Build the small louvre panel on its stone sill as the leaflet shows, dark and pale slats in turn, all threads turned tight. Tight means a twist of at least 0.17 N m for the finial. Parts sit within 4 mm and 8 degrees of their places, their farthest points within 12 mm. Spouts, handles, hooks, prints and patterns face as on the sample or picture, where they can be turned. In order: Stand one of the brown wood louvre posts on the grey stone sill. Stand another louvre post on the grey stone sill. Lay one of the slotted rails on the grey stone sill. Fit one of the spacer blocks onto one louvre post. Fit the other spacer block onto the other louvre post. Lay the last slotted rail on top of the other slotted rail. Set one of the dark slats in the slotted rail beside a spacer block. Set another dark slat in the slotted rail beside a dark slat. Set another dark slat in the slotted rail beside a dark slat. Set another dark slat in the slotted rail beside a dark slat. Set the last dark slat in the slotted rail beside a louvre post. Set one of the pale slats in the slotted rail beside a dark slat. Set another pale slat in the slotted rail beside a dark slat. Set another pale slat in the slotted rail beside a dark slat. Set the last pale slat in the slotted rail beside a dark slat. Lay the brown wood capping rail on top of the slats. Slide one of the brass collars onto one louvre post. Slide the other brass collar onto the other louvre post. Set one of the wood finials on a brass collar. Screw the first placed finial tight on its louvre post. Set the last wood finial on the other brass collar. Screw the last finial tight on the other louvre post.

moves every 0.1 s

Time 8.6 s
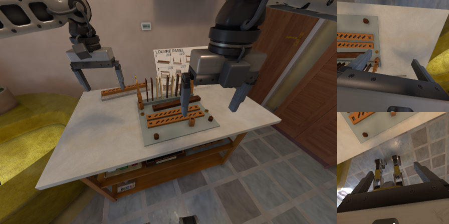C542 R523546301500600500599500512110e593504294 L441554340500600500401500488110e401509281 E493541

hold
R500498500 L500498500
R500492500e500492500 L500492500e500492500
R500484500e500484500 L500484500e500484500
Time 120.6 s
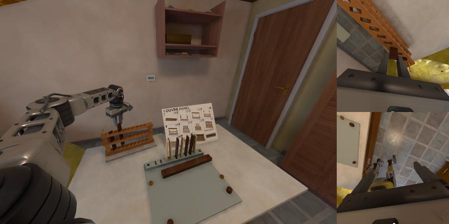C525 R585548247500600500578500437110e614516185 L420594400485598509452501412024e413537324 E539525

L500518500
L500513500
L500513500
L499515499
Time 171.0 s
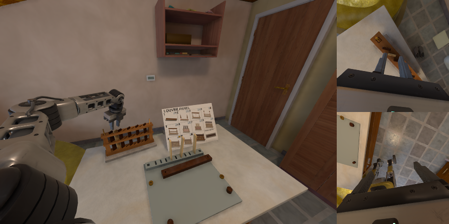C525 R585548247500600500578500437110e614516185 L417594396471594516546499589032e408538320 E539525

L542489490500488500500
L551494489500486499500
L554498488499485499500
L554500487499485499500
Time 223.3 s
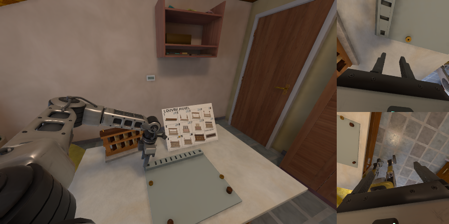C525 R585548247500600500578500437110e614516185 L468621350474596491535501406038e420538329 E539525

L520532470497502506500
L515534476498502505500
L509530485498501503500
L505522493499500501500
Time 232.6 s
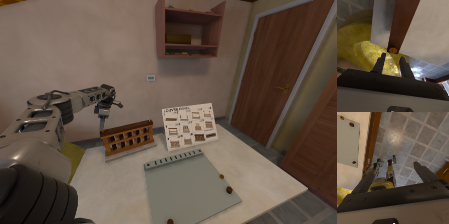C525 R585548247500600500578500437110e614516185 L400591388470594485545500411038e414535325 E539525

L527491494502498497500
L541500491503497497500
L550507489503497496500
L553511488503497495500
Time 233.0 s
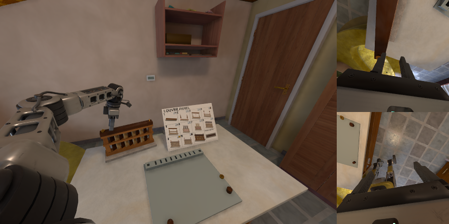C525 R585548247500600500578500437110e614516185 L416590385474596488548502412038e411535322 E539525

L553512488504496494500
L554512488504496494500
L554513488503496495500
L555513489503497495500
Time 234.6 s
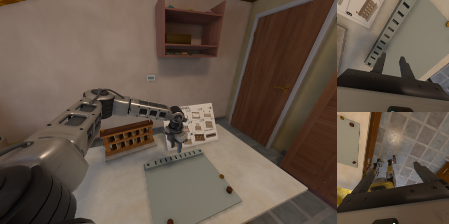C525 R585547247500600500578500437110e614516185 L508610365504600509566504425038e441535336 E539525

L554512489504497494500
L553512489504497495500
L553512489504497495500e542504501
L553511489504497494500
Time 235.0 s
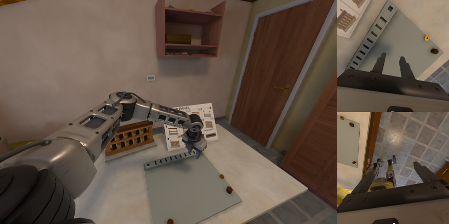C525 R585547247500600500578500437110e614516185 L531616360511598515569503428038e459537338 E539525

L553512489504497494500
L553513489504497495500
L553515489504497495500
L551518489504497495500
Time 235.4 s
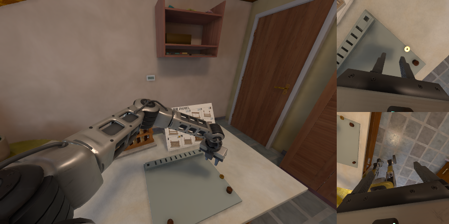C525 R585548247500600500578500437110e614516185 L557623355518596522573502432038e478542335 E539525

L545523490503497495500
L537528492503498496500
L525528495503498497500
L512522498
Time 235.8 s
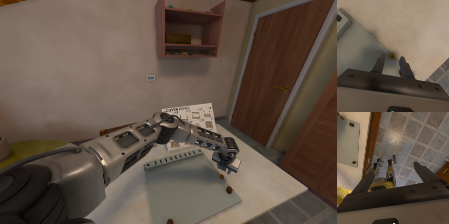C525 R585548247500600500578500437110e613516185 L571634352522594526576500435038e493552328 E539525

L503513501
L500506501
hold
hold
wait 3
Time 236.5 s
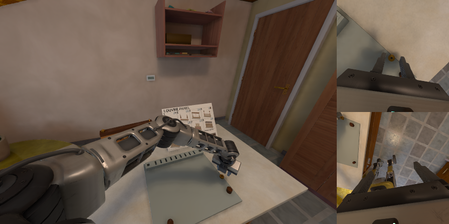C525 R585548247500600500578500437110e614516185 L572636352522594526576500435038e495554326 E539525

hold
L499504500
L499510500
L499516500
L499518500
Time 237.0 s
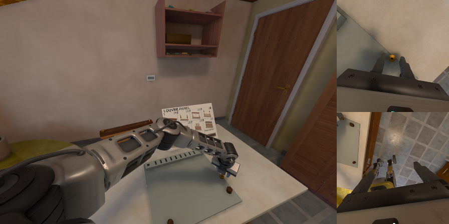C525 R585548247500600500578500437110e614516185 L571639352522594526576500435038e495557325 E539525

L499514500
L500509500499500499500
L501504500
L500501500500500500500
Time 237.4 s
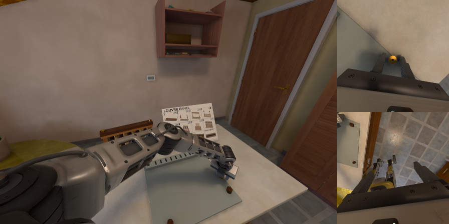C525 R585548247500600500578500437110e614516185 L571644352523594525576499435038e496560324 E539525

hold
L500500500500500500479
hold
hold
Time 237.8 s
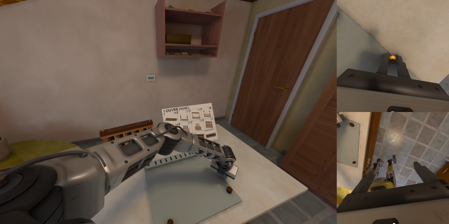C525 R585548247500600500578500437110e614516185 L571644352523594525576499435021e496560324 E539525

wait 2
L500500499500500500495
hold
L500500500
hold
L500499500
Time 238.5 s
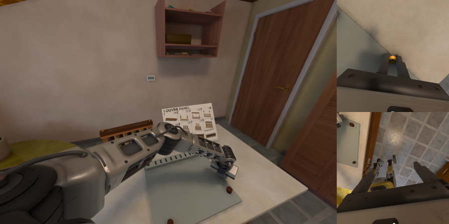C525 R585548247500600500578500437110e614516185 L571644352523594525576499435021e496559324 E539525

L500493500
L499485501
L494474504
L487466509500498500500
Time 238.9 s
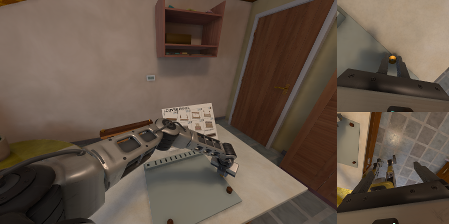C525 R585548247500600500578500437110e613516185 L570638352523594526576499435021e493555327 E539525

L476464516500496500500e475470518
L467466521500494500500e468470518
L461470525500493500500e463478517
L458474526499492501500e463484514
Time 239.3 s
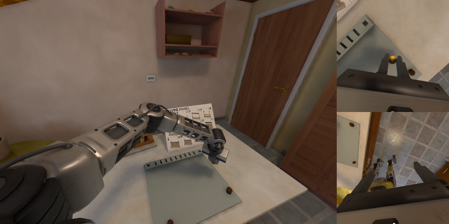C525 R585548247500600500578500437110e614517185 L559626359521594528580499440021e480545334 E539525

L456477528499492501500e462484511
L456478528500492500500
L455479528500492500500
L456480528500492501500
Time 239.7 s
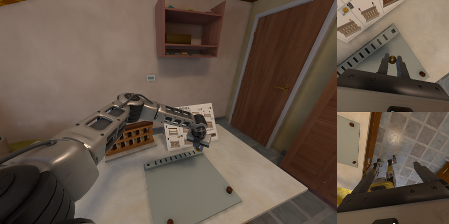C525 R585547247500600500578500437110e614516185 L538614372517594530587499451021e463538338 E539525

L456479529500492501500
L456479528500492500500
L456479528500492500500
L456479528500492500500
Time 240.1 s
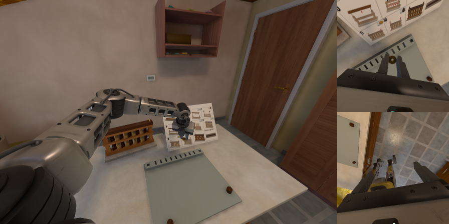C525 R585547247500600500578500437110e614516185 L519605385514594531592499462021e449535338 E539525

L456479529500492501500e474493495
L456479529500492501500e478493495
L456479528500492500500e480493495
L456479528500492500500
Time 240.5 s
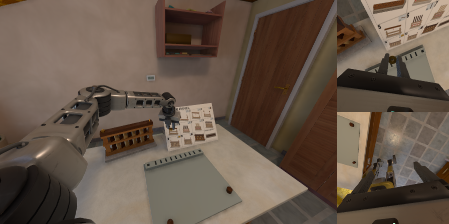C525 R585548247500600500578500437110e614516185 L500596397510594532596500473021e438532336 E539525

L455479528500493500500
L456479528501493500500
L456478528501492501500
L456480527500492501500
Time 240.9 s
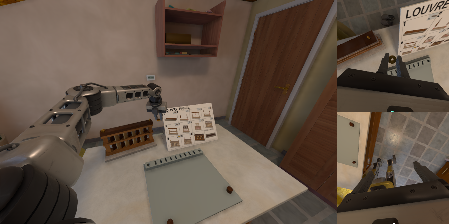C525 R585548247500600500578500437110e614516185 L483588407507594534598500482021e433531334 E539525

L459485526500492500500
L464490523500493500500
L475499516
L487505508501498501500
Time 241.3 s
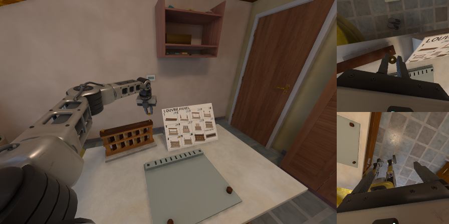C525 R585548247500600500578500437110e614516185 L466582418503594533600500493021e434531334 E539525

L495505503
L499502501
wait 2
L500500500
hold
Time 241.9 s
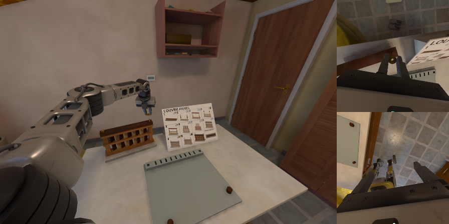C525 R585548247500600500578500437110e614516185 L465584419502594534600501494021e434532334 E539525

hold
L501504504499500499500
L501509507
L502514509
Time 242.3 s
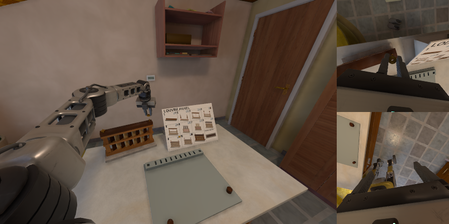C525 R585548247500600500578500437110e614516185 L465586420503594534600499494021e436533335 E539525

L501515508500500499500
L501514504
L500513501
L500510500
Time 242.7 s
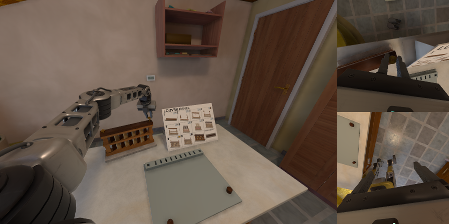C525 R585548247500600500578500437110e614516185 L465593422503594533600499494021e439535336 E539525

L500508500
L500509500
L500511500
L500509500
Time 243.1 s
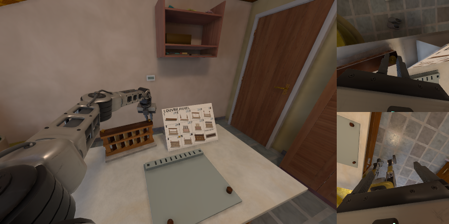C525 R585548247500600500578500437110e614516185 L465597422503594533600499494021e439537336 E539525

L500506500
hold
hold
hold
L500501500499500500517
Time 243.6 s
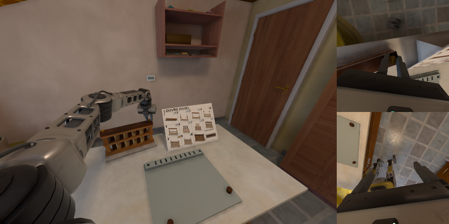C525 R585548247500600500578500437110e614516185 L465597422504594534600498494021e439538336 E539525

hold
hold
hold
L500498500
L500495500
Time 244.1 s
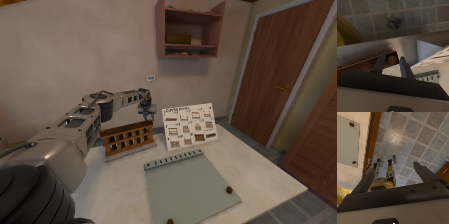C525 R585548247500600500578500437110e614516185 L465598422504594533600498494038e440538336 E539525

L500488500
L500481500
L501479495500499500500
L503483487
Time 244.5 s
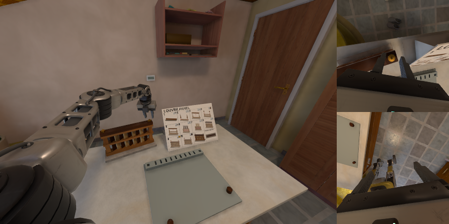C525 R585548247500600500578500437110e614516185 L465591422503594533600498494038e439535336 E539525

L507491474498498500500e477489493
L511501461497496500500
L514509452496496500503
L514513449495496500500
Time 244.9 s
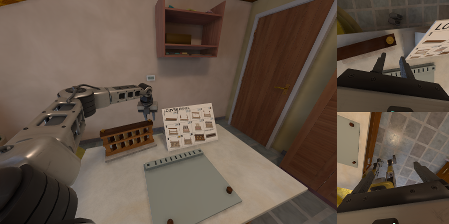C525 R585548247500600500578500437110e614516185 L470590407502595530600499499040e427532332 E539525

L515515448495496499500
L515515448495496499500
L515515448495495500500
L515515448495495500500
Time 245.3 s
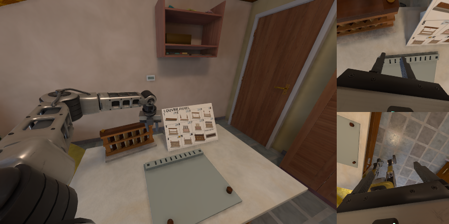C525 R585548247500600500578500437110e614516185 L476596385501597524600498505041e419534328 E539525

L515515448495496500500
L514515448495496499500e496500497
L515515448495496499500
L515515448495496500500
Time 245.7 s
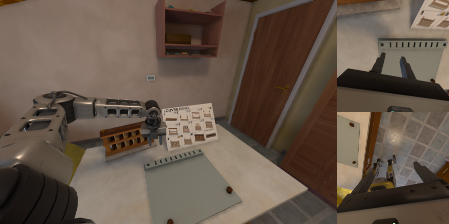C525 R585548247500600500578500437110e614516185 L482602362500598518599498512041e417535326 E539525

L515515448495496500500
L515514449495495499500
L515514449495495499500
L515515448495496500500
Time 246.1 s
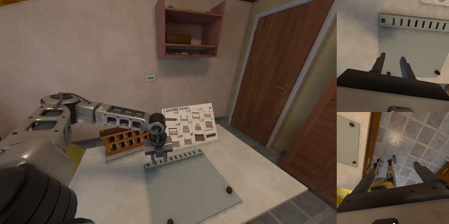C525 R585548247500600500578500437110e614516185 L489608340500599511598498519041e419536328 E539525

L515516448496496500500
L515516449496495499500e525502511
L515518450495495499500e528501513
L514521451495496500500
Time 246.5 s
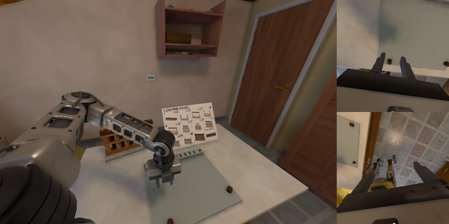C525 R585547247500600500578500437110e614515185 L495614321500600506597499524041e430536333 E539525

L513525456496497500500
L510530464497497500500
L507528476498497499500
L503522488
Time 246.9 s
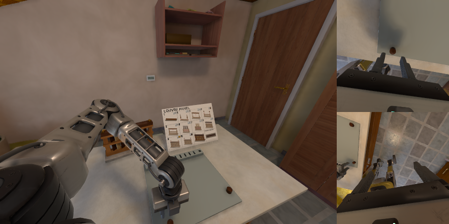C525 R585548247500600500578500437110e614516185 L500627302499600501596500529041e443544337 E539525

L501513496
hold
L500501501
hold
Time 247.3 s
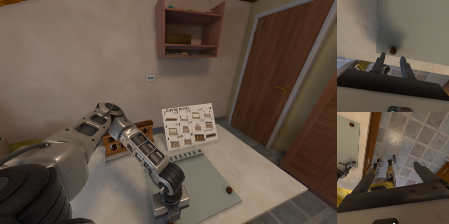C525 R585548247500600500578500437110e614516185 L500631301500600500596500530041e445547337 E539525

hold
L500500500
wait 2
L500502500499502500500
L500505500499505500500
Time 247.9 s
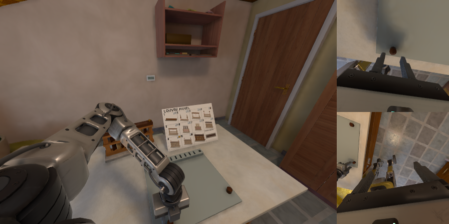C525 R585548247500600500578500437110e614516185 L500631302500600500596500528041e445547337 E539525

L500509500500509500500
L501513500500511500500e507503501
L501515500500510500500e509503501
L501516500500507500500
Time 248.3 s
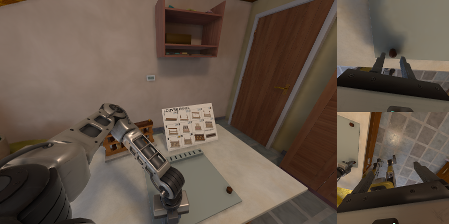C525 R585548247500600500578500437110e614516185 L500637302500600500599500514041e447548337 E539525

L500518500500504500500
L499519500
L499516500
L500510500
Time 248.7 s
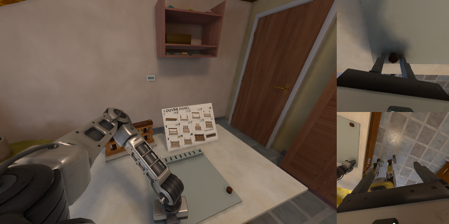C525 R585548247500600500578500437110e614516185 L500644302500600500599500511041e449552337 E539525

L501505500
hold
hold
L500499500500500499479
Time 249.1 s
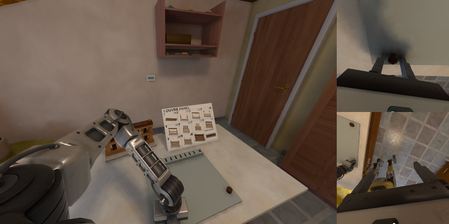C525 R585548247500600500578500437110e614516185 L500645302500600500599500511040e449553337 E539525

hold
L500500500500500500500
hold
hold
L500500500500500500495
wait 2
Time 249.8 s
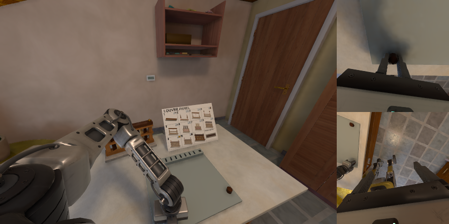C525 R585548247500600500578500437110e614516185 L500645301500600500599500511023e449553337 E539525

L500493500
L499485501
L496474506500499500500e487482501
L492466512e479476499
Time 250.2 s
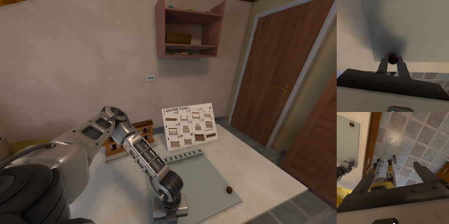C525 R585548247500600500578500437110e614516185 L500640302500600500599500512023e446549337 E539525

L485464522500498500500e464473495
L479467532500497500500
L474472538500497501500
L472475541500497501500
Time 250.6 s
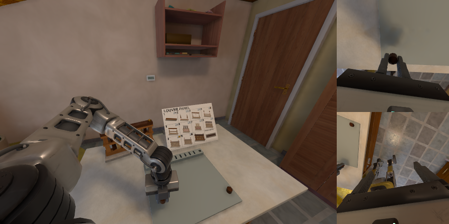C525 R585547247500600500578500437110e614516185 L491624315501600500599499515023e428539332 E539525

L471478542500496501500
L470480542500496500500
L468481541500496500500
L467481540500496501500
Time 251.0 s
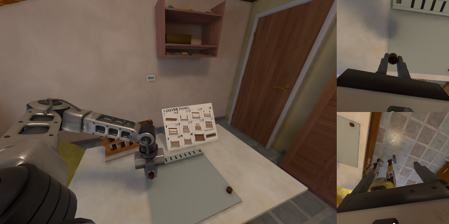C525 R585547247500600500578500437110e614516185 L478615333501600499598500521023e410539322 E539525

L466480539501497501500
L465480538501497500500
L463480537500496500500
L462480535500496501500
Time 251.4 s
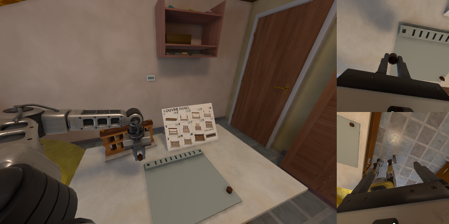C525 R585547247500600500578500437110e614516185 L463606349501600499596499527023e401541313 E539525

L461480534500496501500
L461480533500496501500
L460480532501496500500
L459480530501496500500
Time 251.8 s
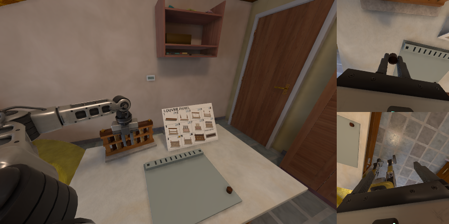C525 R585547247500600500578500437110e614516185 L446598363500600499595500532023e398542309 E539525

L457480529500496501500
L457480528500496501500
L457480527501497501500
L456480526501497501500
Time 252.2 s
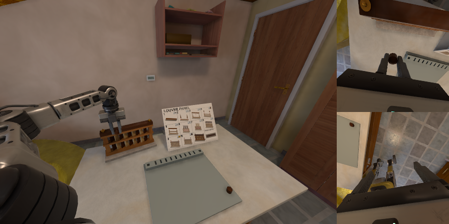C525 R585547247500600500578500437110e614516185 L427589375500600500593500538023e398541310 E539525

L455480525500496500500
L455481525500496500500
L458486523501496501500
L463491520501497501500
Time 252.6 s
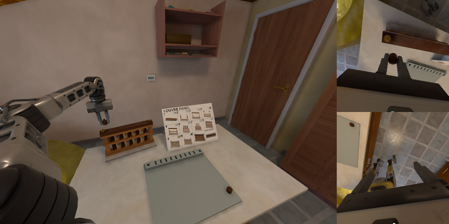C525 R585547247500600500578500437110e614516185 L411582384501600499591499542023e402539314 E539525

L474499514501498501500
L485506508
hold
L499502501500500501500
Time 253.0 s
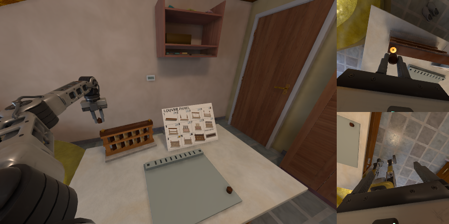C525 R585547247500600500578500437110e614516185 L401582389500600500590500544023e405537317 E539525

hold
hold
hold
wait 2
L500505500
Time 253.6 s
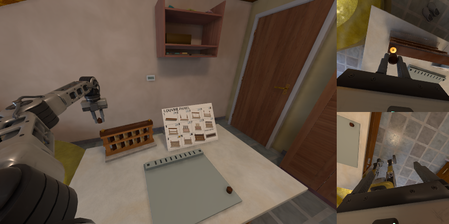C525 R585547247500600500578500437110e614516185 L401582389500600500590500544023e405537318 E539525

L501510500
L501513500
L501514500
L500515500
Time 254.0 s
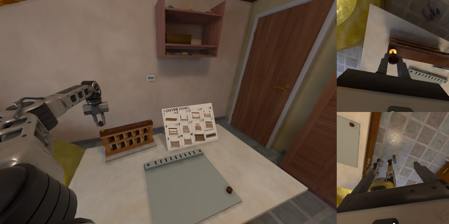C525 R585547247500600500578500437110e614516185 L401588389500600500590500545023e405538317 E539525

L500515500
L500513500
L501510500
L500507500
